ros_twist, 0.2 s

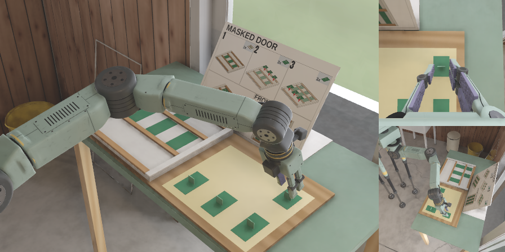R 893 -179 69, 37 8 -93, 23 -97 0, 34. Camera 273 -821 854, 39 72 -58, 88 -48 -1

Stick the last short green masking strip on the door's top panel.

twist: {linear: {x: 0.023, y: 0.010, z: -0.065}, angular: {x: 0.00, y: 0.00, z: 0.00}}
gripper: {position: 0.034}
